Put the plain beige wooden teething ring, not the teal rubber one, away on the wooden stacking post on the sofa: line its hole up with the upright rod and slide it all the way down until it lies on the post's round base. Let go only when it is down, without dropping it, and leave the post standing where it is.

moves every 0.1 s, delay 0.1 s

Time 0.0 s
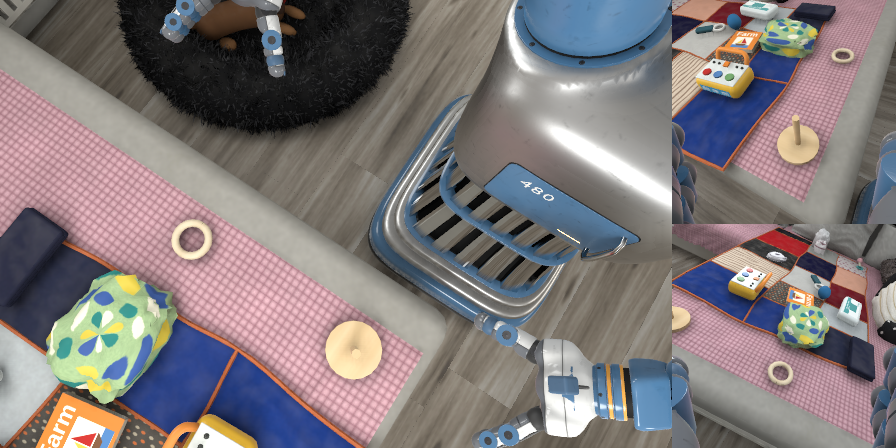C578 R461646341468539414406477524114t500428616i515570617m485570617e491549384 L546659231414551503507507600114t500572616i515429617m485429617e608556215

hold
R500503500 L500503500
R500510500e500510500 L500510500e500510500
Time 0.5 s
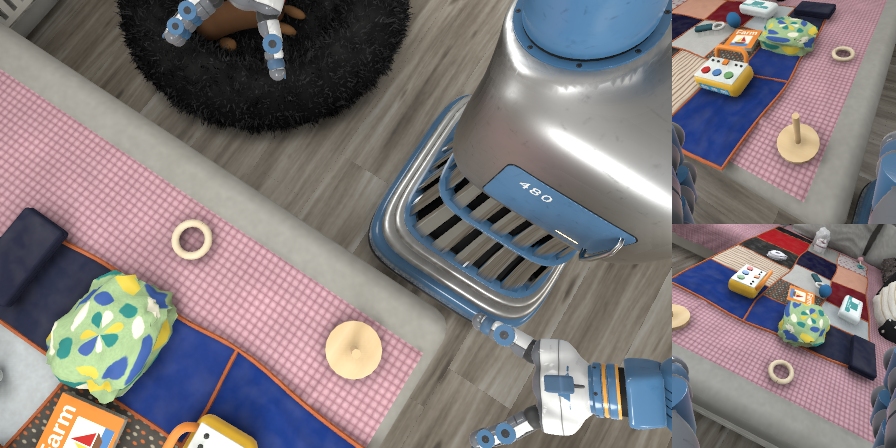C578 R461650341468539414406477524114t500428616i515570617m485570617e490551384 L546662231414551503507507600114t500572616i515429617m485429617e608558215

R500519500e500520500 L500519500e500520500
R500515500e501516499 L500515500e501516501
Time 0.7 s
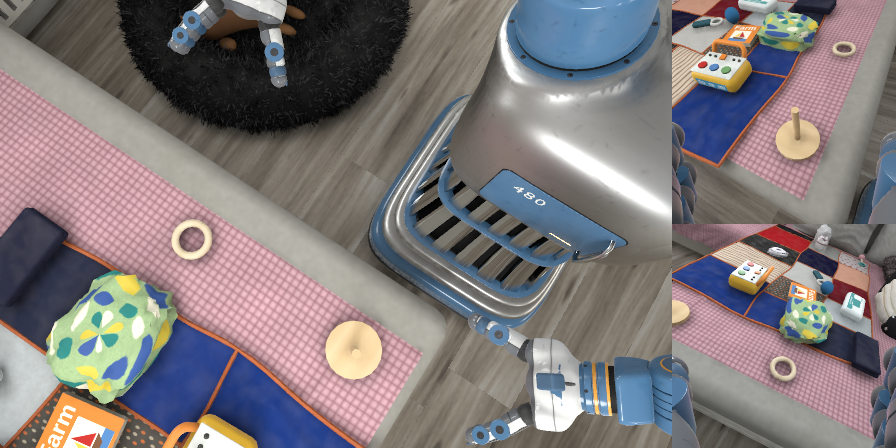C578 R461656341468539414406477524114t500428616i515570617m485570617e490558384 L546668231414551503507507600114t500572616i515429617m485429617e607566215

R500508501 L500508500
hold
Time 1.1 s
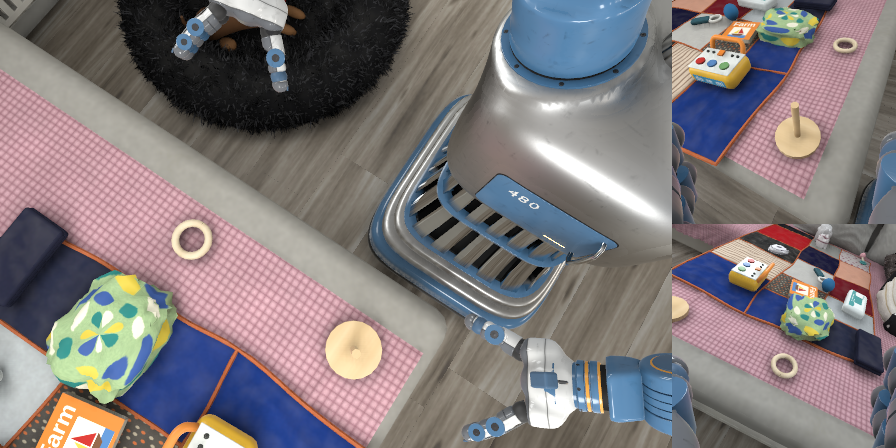C578 R461657342468539414406477524114t500428616i515570617m485570617e491560384 L546670231414551503507507599114t500572616i515429617m485429617e608567215

L501500500
Rt500501500i500498500m500498500
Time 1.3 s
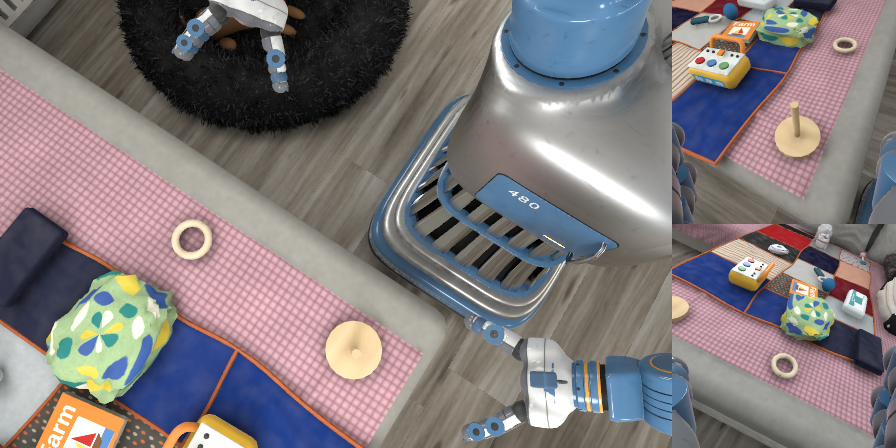C578 R461658341468539414406477524114t500428616i515570617m485570617e491560384 L546670231414551503507507600114t500572616i515429617m485429617e608568215

R497503496500502500500t500501501i500499501m500499501
R493508489500504499500t500505503i500496502m500496502
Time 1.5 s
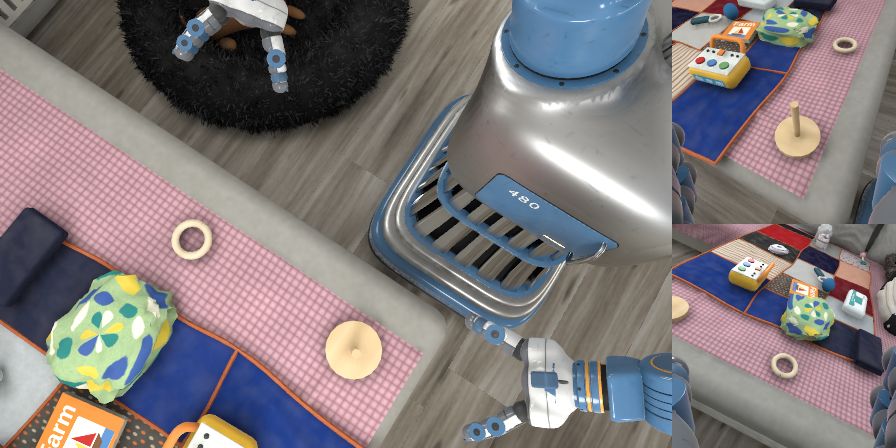C578 R460658341467539414406477525114t500429616i515569618m485569618e490560384 L546670231414551503507507600114t500572616i515429617m485429617e608567215

R488515481500506499500t500503500i500497500m500497500
R483521475500508499500t500505499i500494499m500494499
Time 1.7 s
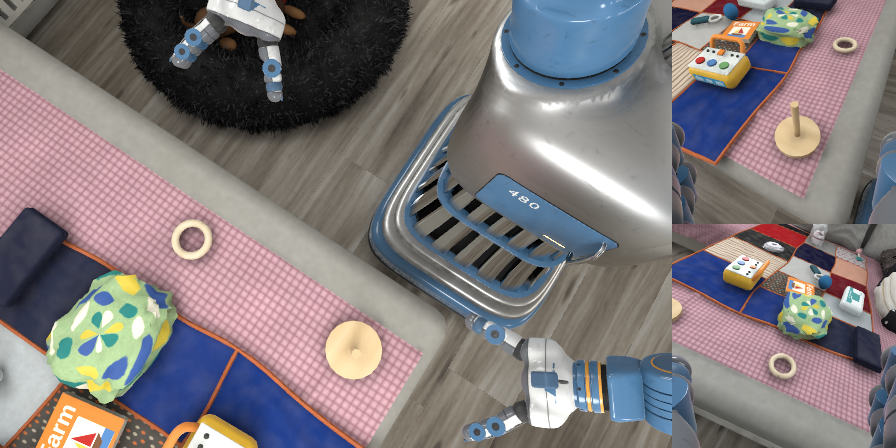C578 R457661337464539415407478529113t500432617i515567619m485567619e488563383 L546670231414551503507507600114t500572616i515429617m485429617e608567215

R480526471499510499500t500508499i500492499m500492499
R479529468499511499500t500503501i500499500m500499500
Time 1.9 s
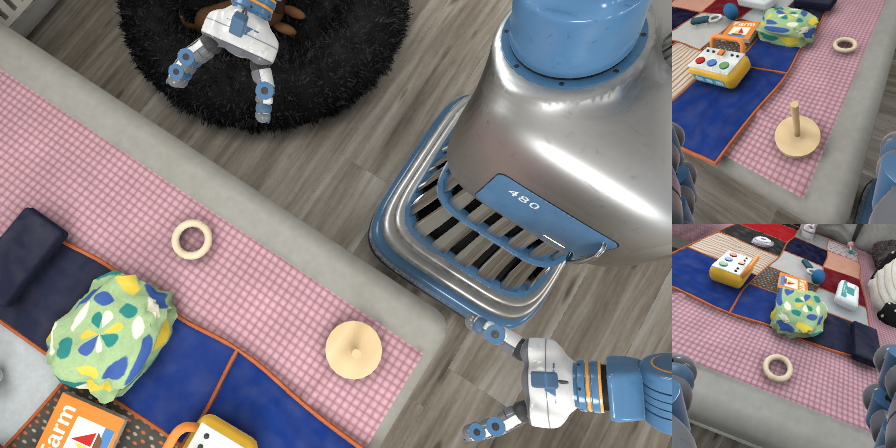C578 R454665332460539417409478534107t500434617i515564618m485564618e487566383 L546670231414551503507507600114t500572616i515429617m485429617e608567215

R479532468500512498500t500499499i500501499m500501499
R479533468500512498500t500502499i500497499m500497499
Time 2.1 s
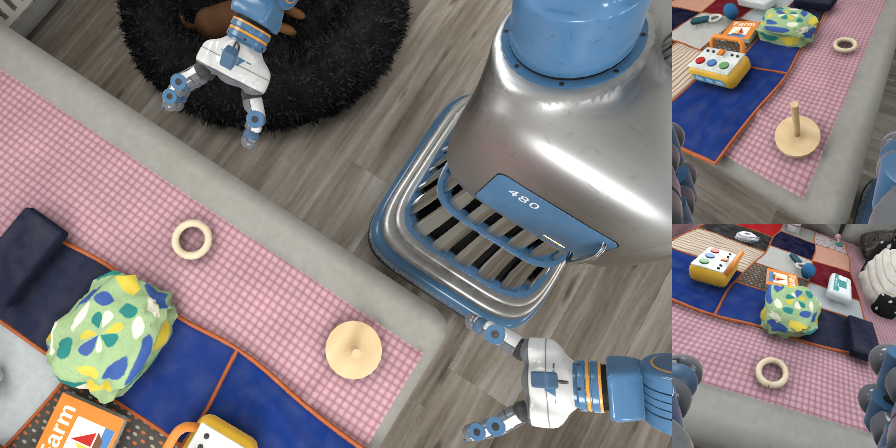C578 R448674323452539422412480544104t500436617i515563618m485563618e482577379 L546670231414551503507507600114t500572616i515429617m485429617e608567215

R480534469500512498500t500505501i500495501m500495501
R480535470500512499500t500499499i500500499m500500499
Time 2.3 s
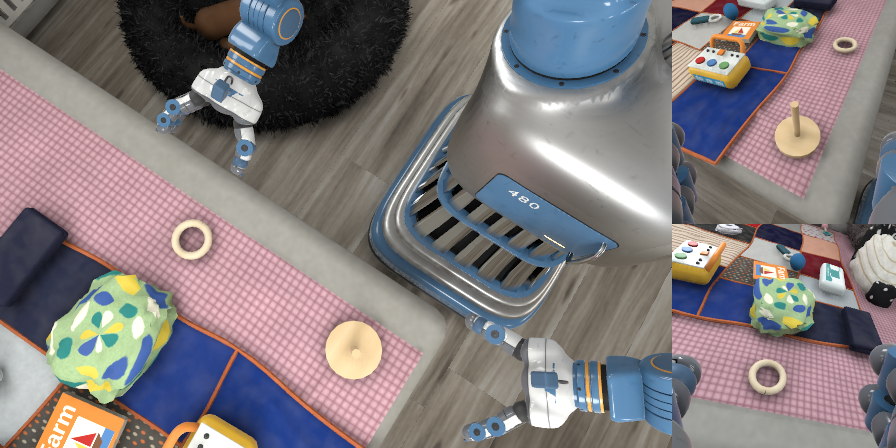C578 R444682316446540426416482552099t500438617i515560618m485560618e479586376 L546670231414551503507507600114t500572616i515429617m485429617e608567215

R481536471500512499500t500501500i500501500m500501500
R481536472500512498500t500507501i500494501m500494501
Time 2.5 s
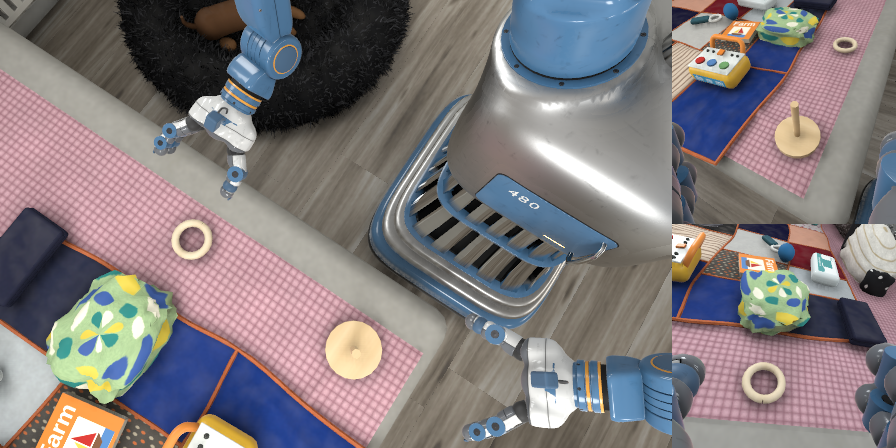C578 R440688311441540430420482557099t500438617i515560618m485560618e478590373 L546670231414551503507507600114t500572616i515429617m485429617e608567215

R482537473500512498500t500499500i500500499m500500499
R482539474500512499500t500501500i500499500m500499500e500544474
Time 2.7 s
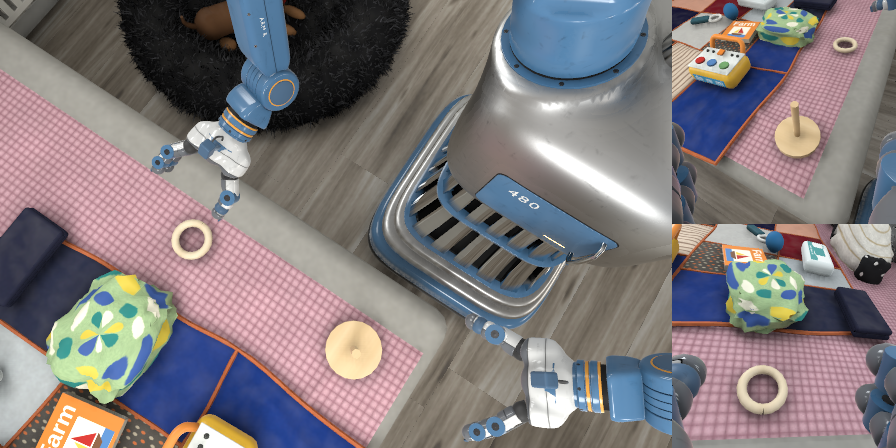C578 R435698303435541436426484566094t500441617i515558618m485558618e476604365 L546670231414551503507507600114t500572616i515429617m485429617e608567215

R483541476500512499500t500507501i500494501m500494501e504545473
R483541478500512498500t500499499i500501500m500501500e507544470
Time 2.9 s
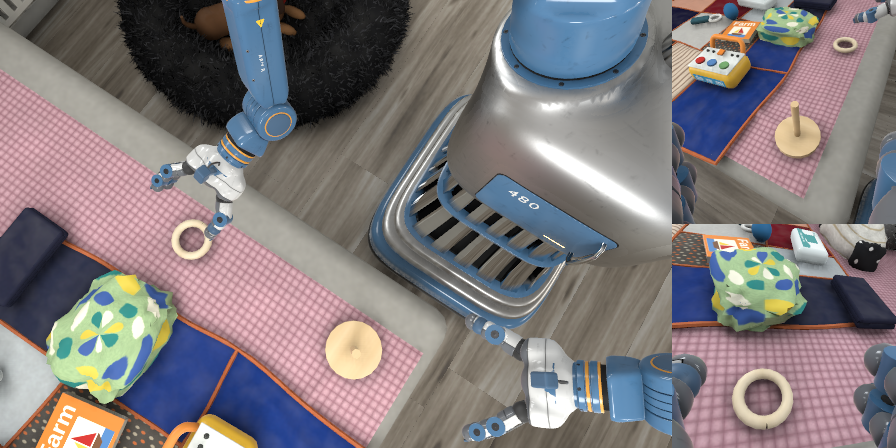C578 R431707297430541442432485572094t500441617i515558618m485558618e477614359 L546670231414551503507507600114t500572616i515429617m485429617e608567215

R485539482500510498500t500502500i500496500m500496500e510541471
R488536487500507499500t500496498i500503499m500503499e512538474
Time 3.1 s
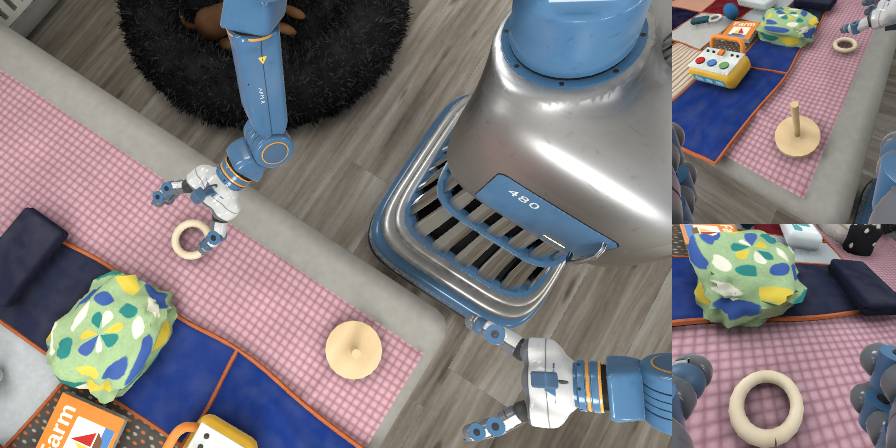C578 R428716293426542448438486577092t500442617i515557618m485557618e480623352 L546670231414551503507507600114t500572616i515429617m485429617e608567215

R491528492500504500500e512530480
R494519495e509520487
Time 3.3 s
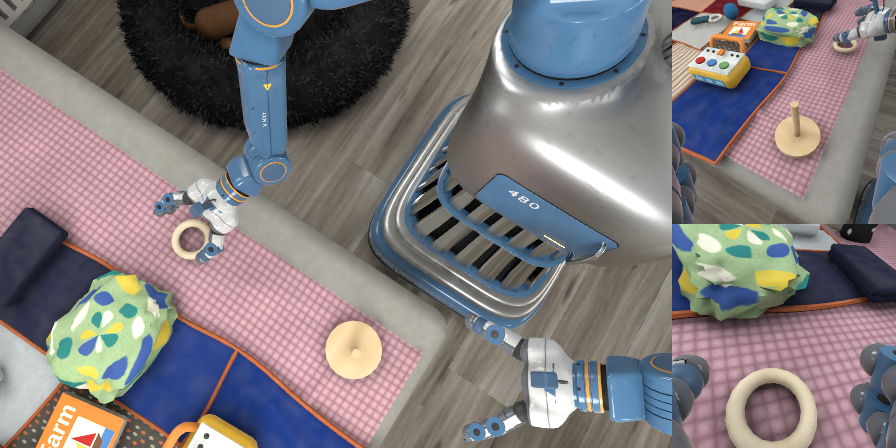C578 R426723291425542450440486579094t500441616i515557618m485557618e482630348 L546670231414551503507507600114t500572616i515429617m485429617e608568215

R496510498
hold
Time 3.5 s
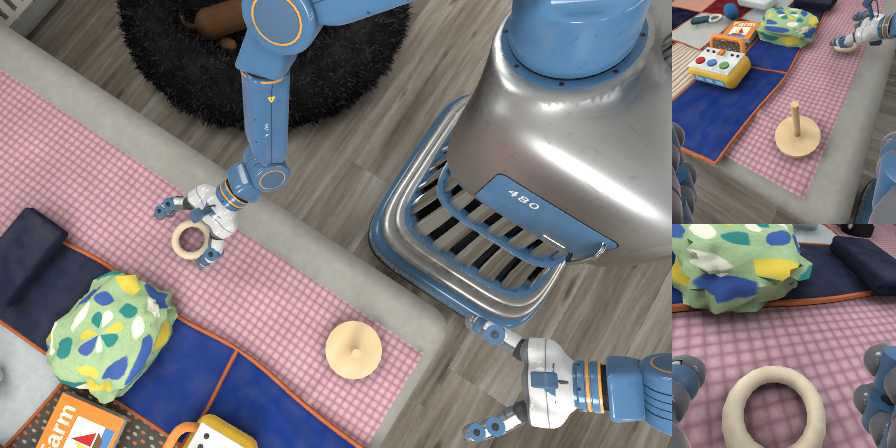C578 R425726290424542450440486579096t500440616i515559618m485559618e484633346 L546670231414551503507507600114t500572616i515429617m485429617e608568215

R500500501
hold
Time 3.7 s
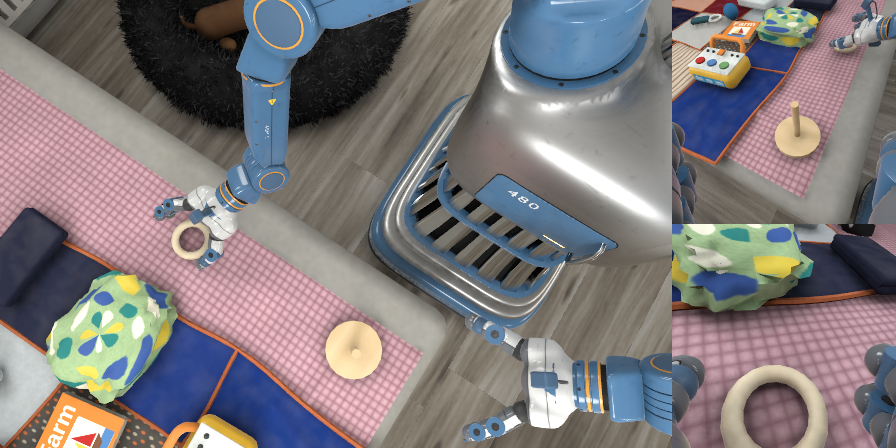C578 R425726290424542450440486579097t500439616i515559618m485559618e484633346 L546670231414551503507507600114t500572616i515429617m485429617e608567215

hold
R501505501501501500500
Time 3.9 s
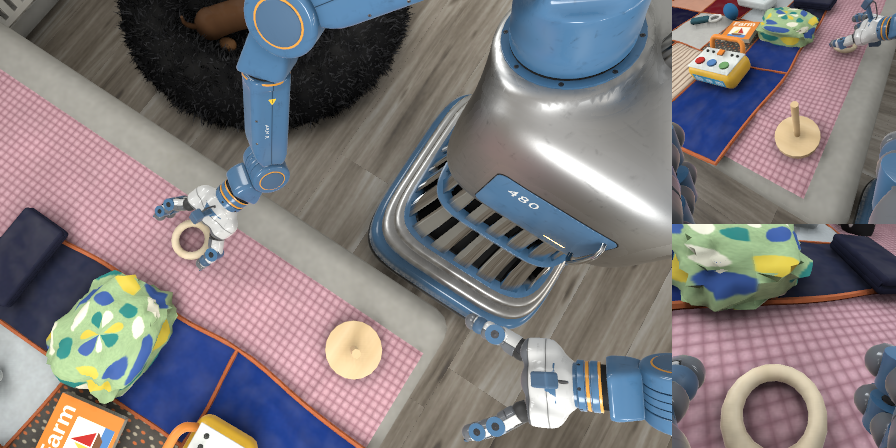C578 R425726290424542450440486579097t500439616i515559618m485559618e484633346 L546670231414551503507507600114t500572616i515429617m485429617e608567215

R502512502
R502516501
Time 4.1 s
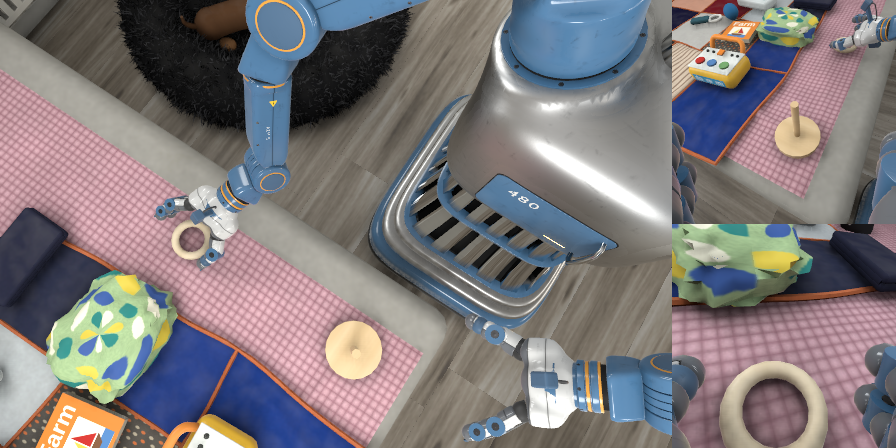C578 R425729291424543451441486579097t500439616i515559618m485559618e485635345 L546670231414551503507507600114t500572616i515429617m485429617e608568215

R502516501
R501513501
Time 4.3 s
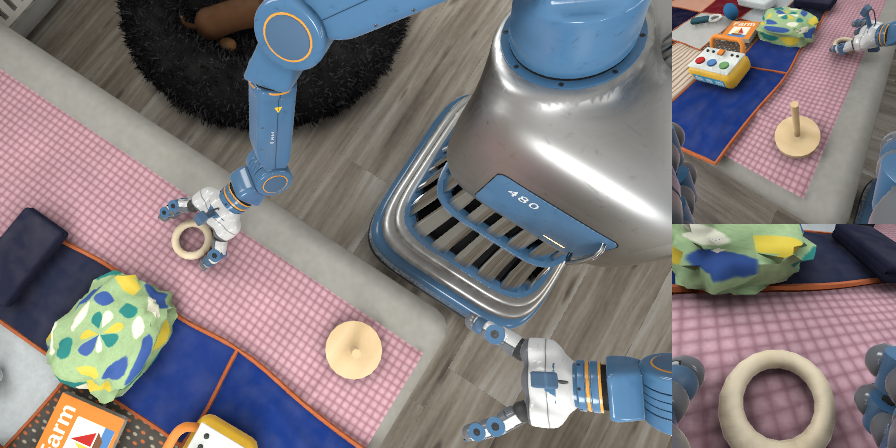C578 R426732291424543451441486579097t500439616i515559618m485559618e487639343 L546670231414551503507507600114t500572616i515429617m485429617e608568215

R500509500
hold
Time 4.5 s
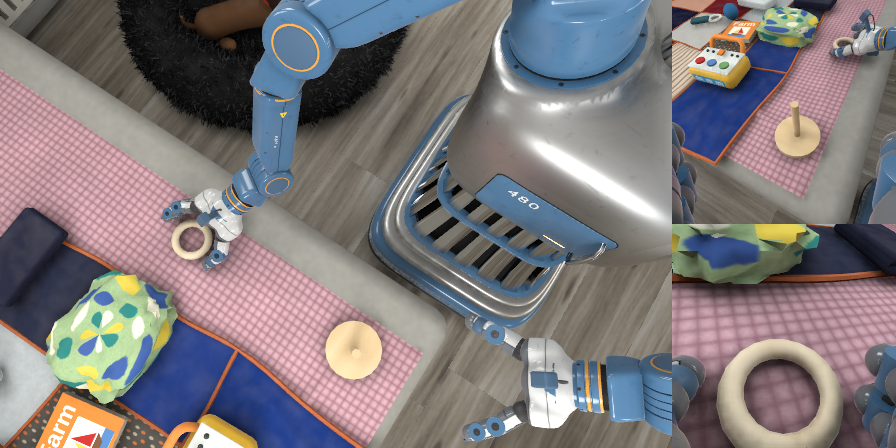C578 R426734291424542451441486580097t500439615i515559618m485559618e489641342 L546670231414551503507507600114t500572616i515429617m485429617e608567215

R501504500t500503501i500499500m500499500
Rt500508501i500493500m500493500
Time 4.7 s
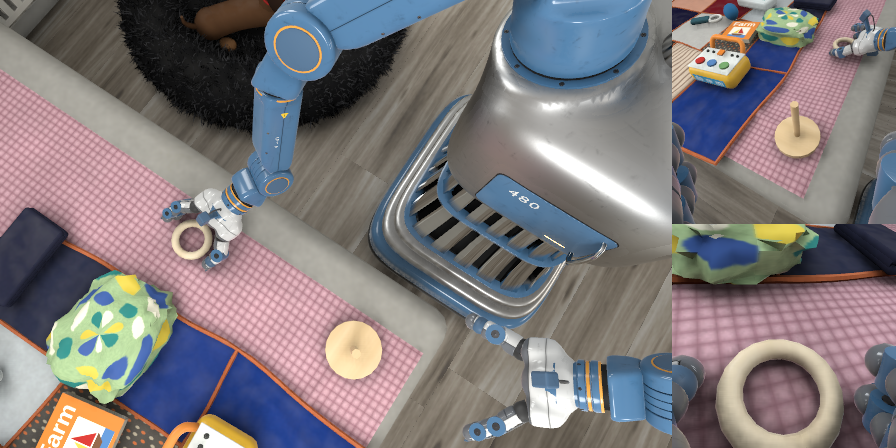C578 R426734291424542450441487580097t500439615i515559618m485559618e489641343 L546670231414551503507507600114t500572616i515429617m485429617e608568215

Rt500513501i500488500m500488500
Rt500513500i500488500m500488500
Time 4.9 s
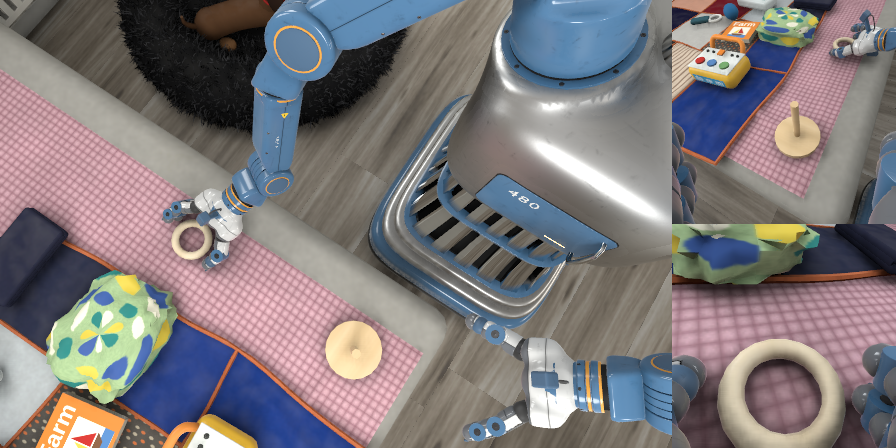C578 R426734291424542450441487580092t500441616i515556618m485556618e489641343 L546670231414551503507507600114t500572616i515429617m485429617e608568215

Rt500512500i500488500m500488500
Rt500511500i500495500m500495500
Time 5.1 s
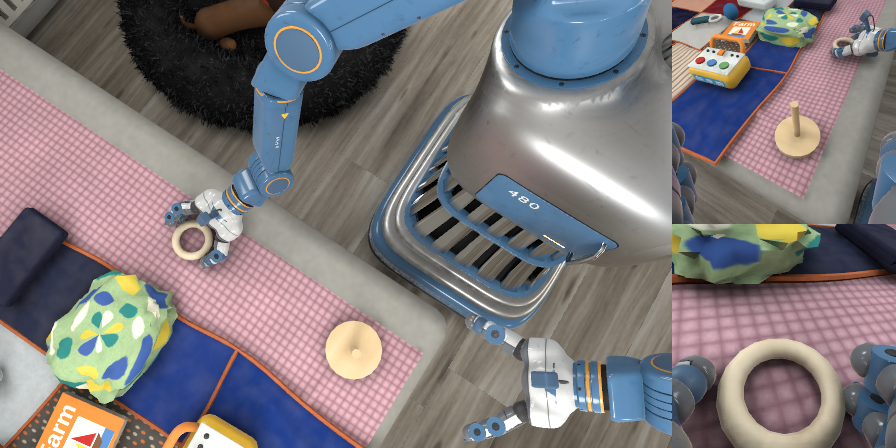C578 R426734291424542450441487580078t500447616i515548618m485548618e489641342 L546670231414551503507507600114t500572616i515429617m485429617e608568215

Rt500505500i500495500m500495500
Rt500502500i500499500m500498500
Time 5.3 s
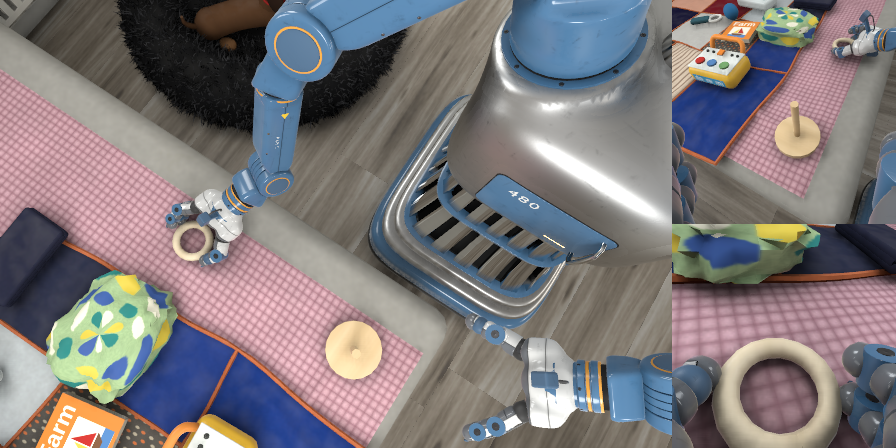C578 R426734291424542450441487580072t500450616i515544618m485546618e489641342 L546670231414551503507507600114t500572616i515429617m485429617e608568215

Rt500505500i500497500m500495500
Rt500509500i500495499m500493499
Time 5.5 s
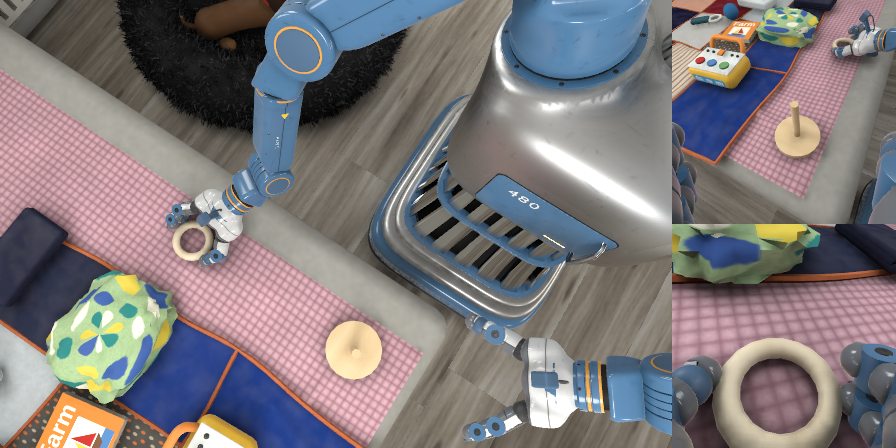C578 R426734291424542450441487580072t500450616i515543618m485546618e489641342 L546670231414551503507507600114t500572616i515429617m485429617e608568215

hold
Rt500510499i500495499m500492499
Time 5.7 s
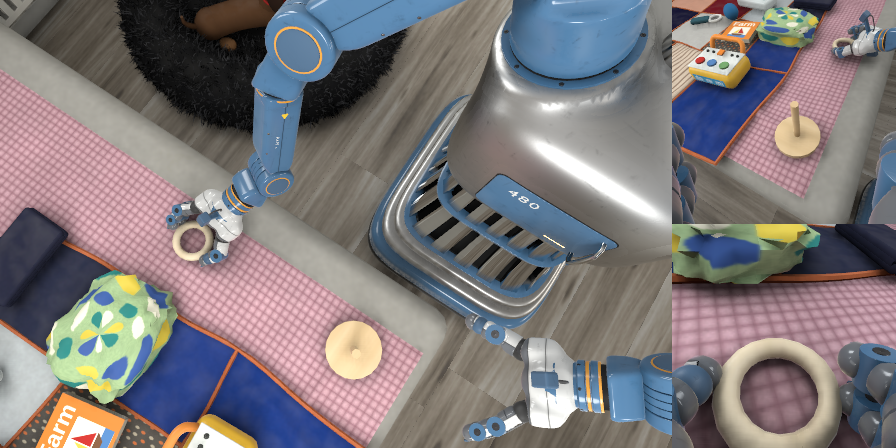C578 R426734291424542450441487580070t500451616i515540617m485546617e489641342 L546670231414551503507507600114t500572616i515429617m485429617e608568215

Rt500510499m500491499
Rm500490499
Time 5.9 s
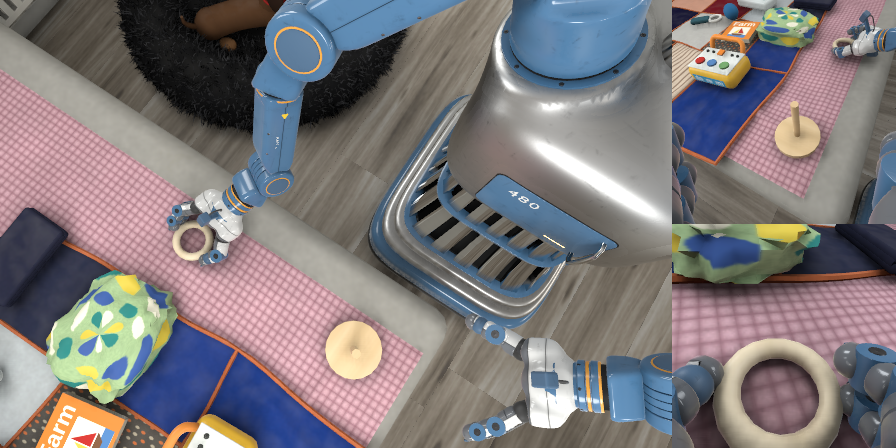C578 R426734291424542450441487579068t500452616i515538617m485546617e489641342 L546670231414551503507507600114t500572616i515429617m485429617e608568215

Ri500498500
R500502501
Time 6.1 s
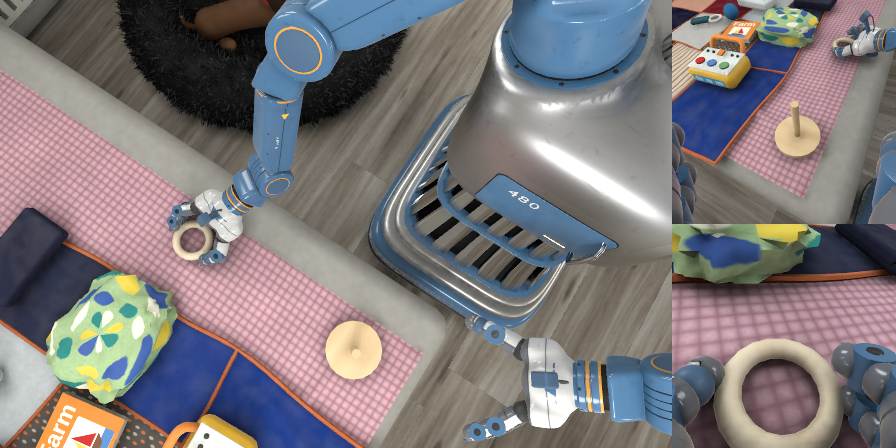C578 R426734291424542451441487579067t500452616i515537616m485546617e489641342 L546670231414551503507507600114t500572616i515429617m485429617e608568215

R500496501
R501488500
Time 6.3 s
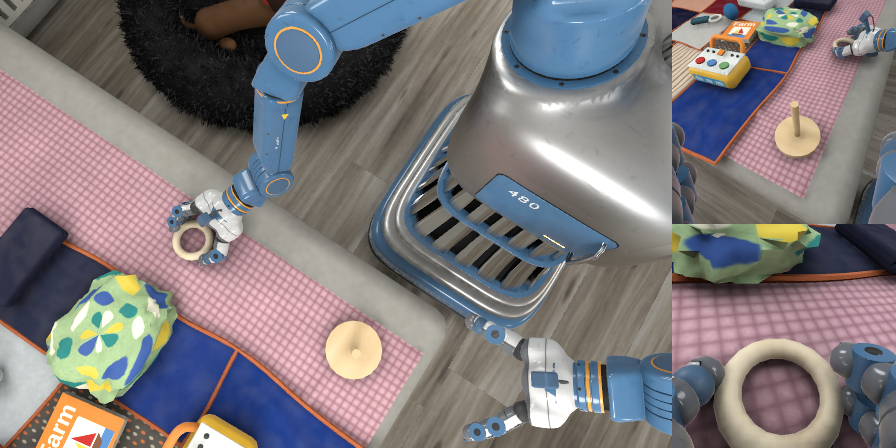C578 R426734291424543451441486579066t500452615i515536616m484547617e488640343 L546670231414551503507507600114t500572616i515429617m485429617e608568215

R504476497501499500500
R508468494500498500500
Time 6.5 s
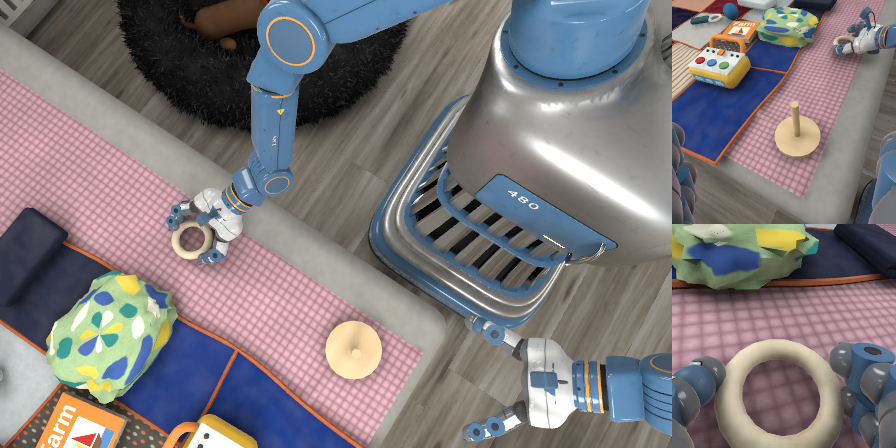C578 R427731290424543451441486579066t500453615i515536616m484547617e487638344 L546670231414551503507507600114t500572616i515429617m485429617e608568215

R514463490500495500500
R522461485500491500500e484464513
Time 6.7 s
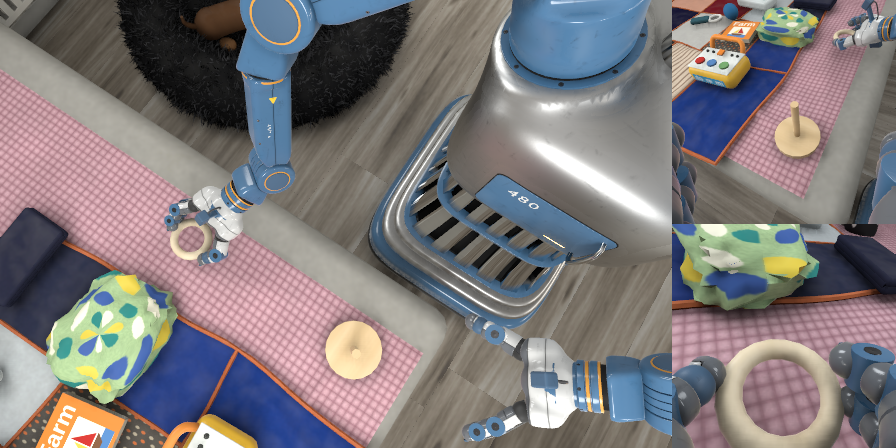C578 R430721288426543448438486577066t500453615i515536616m484547617e481627348 L546670231414551503507507600114t500572616i515429617m485429617e608568215

R528463481500489500500e487468509
R533468477500488500500m502488499e490472503
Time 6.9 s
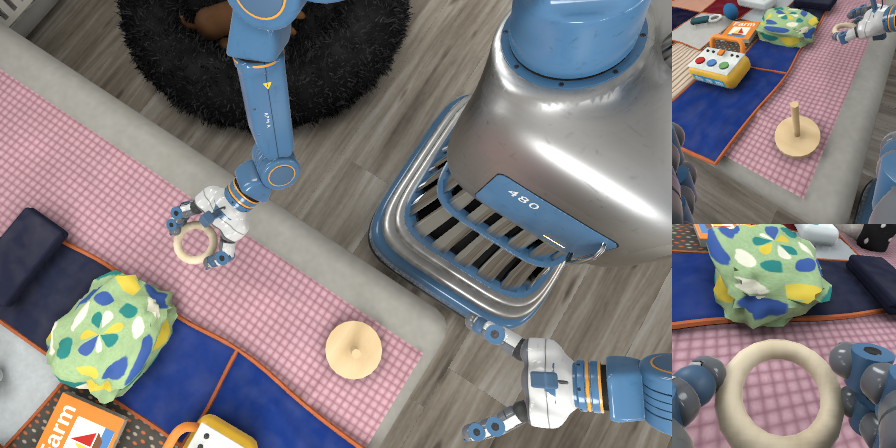C578 R436712284431543443432486572066t500453615i515536616m484547617e478620350 L546670231414551503507507599114t500572616i515429617m485429617e608568215

R536473474500488500500e492478497
R538477473500489500500e494483494
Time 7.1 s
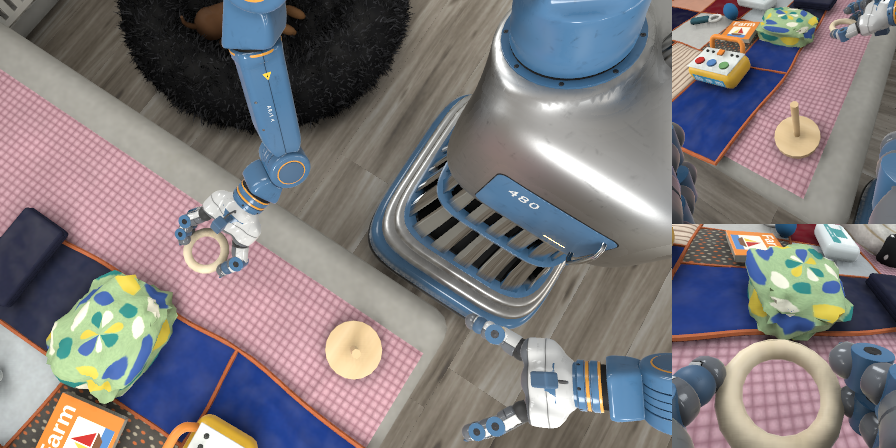C578 R444706278436544437426486565066t500453615i515536616m484547617e476614350 L546670231414551503507507600114t500572616i515429617m485429617e608568215

R540481473500489500500
R541483472499489500500
